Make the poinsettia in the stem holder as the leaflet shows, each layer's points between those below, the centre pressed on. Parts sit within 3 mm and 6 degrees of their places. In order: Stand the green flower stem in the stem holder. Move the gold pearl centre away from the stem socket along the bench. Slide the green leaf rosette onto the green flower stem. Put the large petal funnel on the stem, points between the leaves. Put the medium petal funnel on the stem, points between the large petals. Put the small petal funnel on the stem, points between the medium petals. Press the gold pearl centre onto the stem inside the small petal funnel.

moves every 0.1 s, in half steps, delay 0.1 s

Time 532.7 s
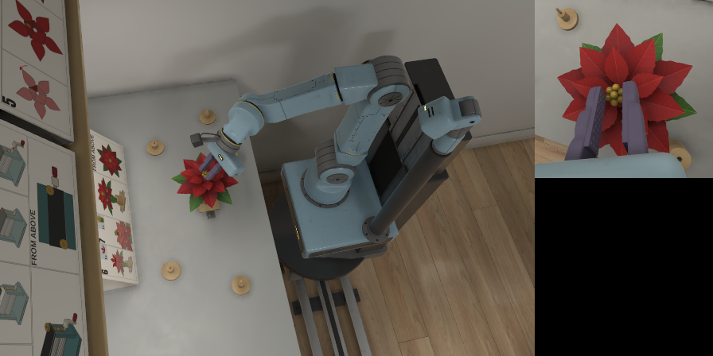C564 R480794397443572459441499581019e586735429

R500510500
R500512500
R500512500
R500516500500500500500
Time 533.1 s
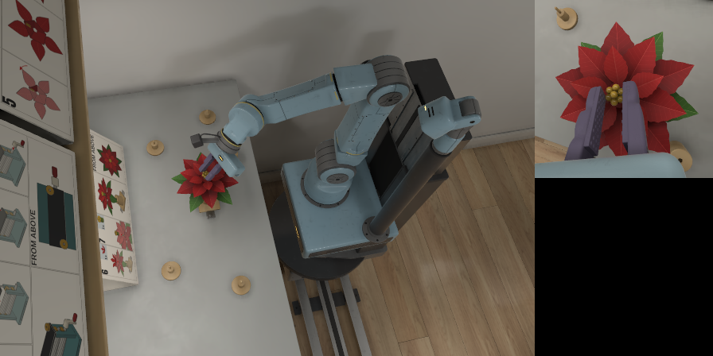C564 R480795397443571459441500581019e586735429

R500518500
hold
hold
R499512498
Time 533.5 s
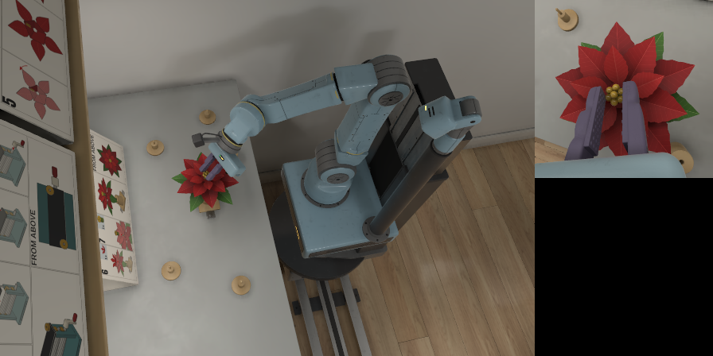C564 R481795397442570458441500581019e586735429

R499506498
R497500500
R497496500
hold
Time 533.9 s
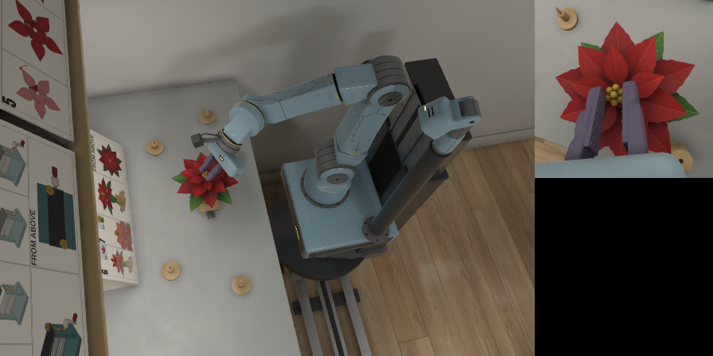C564 R480795397443571459441500581019e586735429

R500496500
hold
hold
R500502500
R500506500
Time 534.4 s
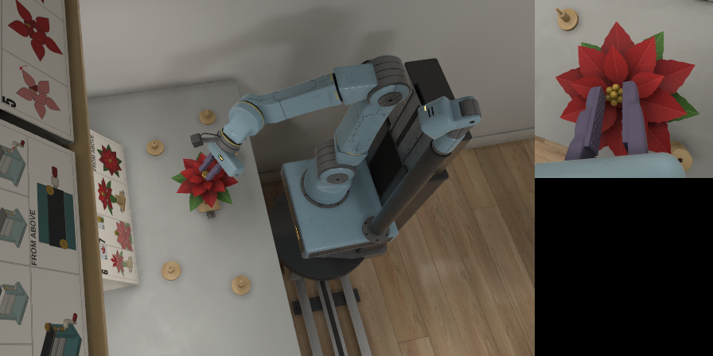C564 R480795397443571459441500581019e586735429

hold
R498502501500500500510
R498502504500500500506
R499496506
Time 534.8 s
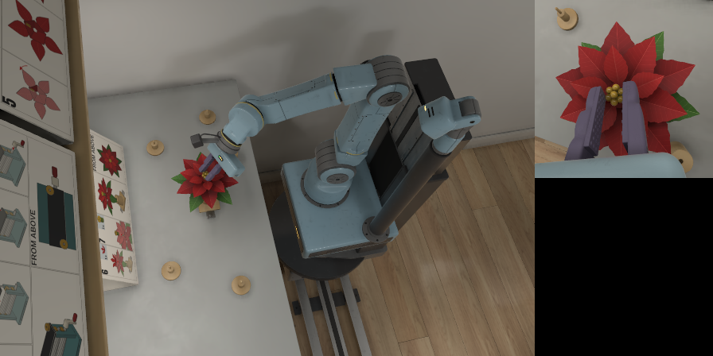C564 R480795397443571459441500581024e586735429

R505474506
R513448510
R529432523
R542428533
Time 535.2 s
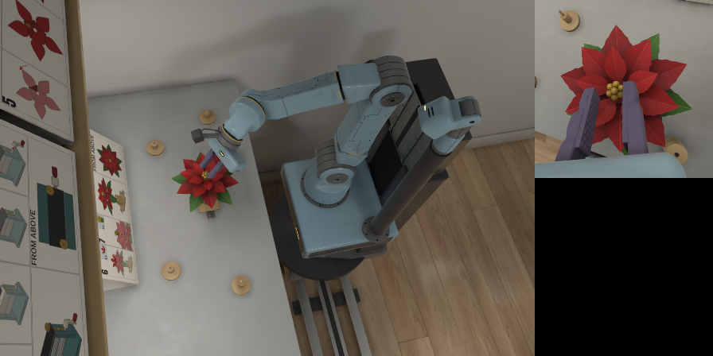C564 R482788399443571459441500581025e592736429

R539442530
R528464519
R513482510
hold
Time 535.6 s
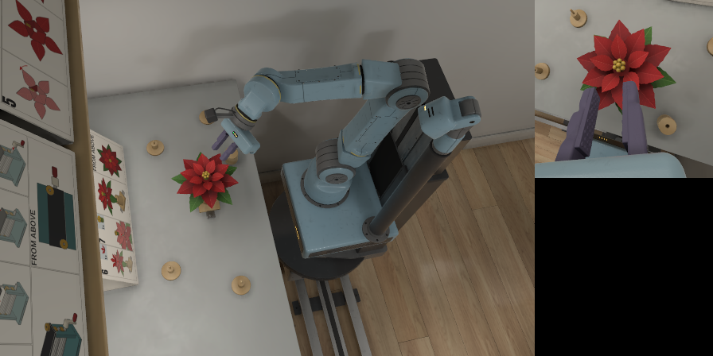C564 R490777405443571459441500581025e600737429

hold
hold
hold
hold
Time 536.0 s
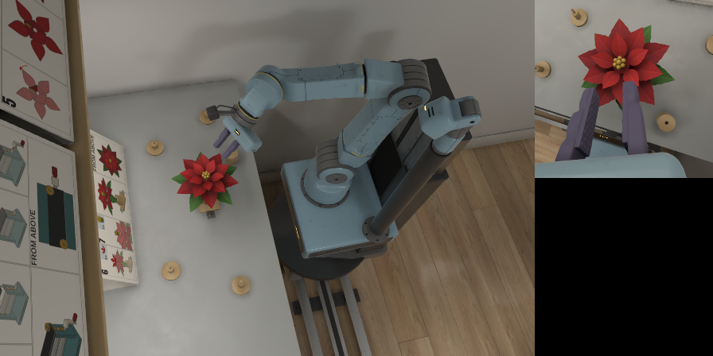C564 R490777405443571459441500581025e600737429

hold
hold
hold
hold
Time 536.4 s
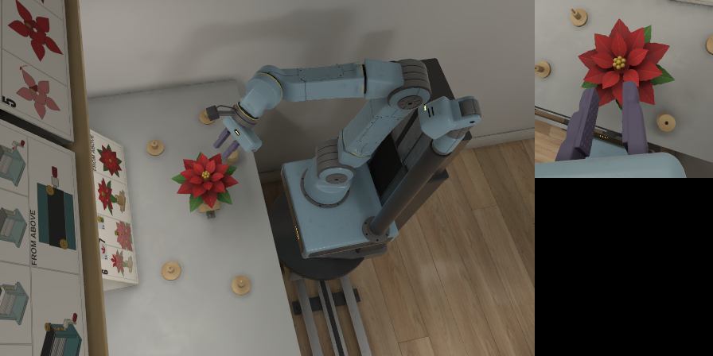C564 R490777405443571459441500581025e600737429

hold
hold
hold
hold
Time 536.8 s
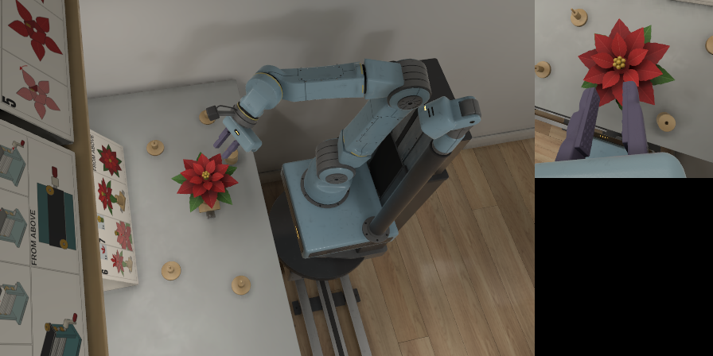C564 R490777405443571459441500581025e600737429

done
